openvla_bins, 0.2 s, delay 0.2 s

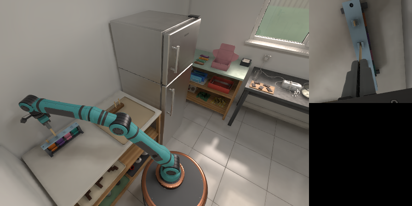R -744 168 1029, 1 74 67, -82 -38 43, 2. Base. Camera 1835, 0 -74 -67

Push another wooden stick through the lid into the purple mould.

128 133 132 128 128 128 0 128 128 128
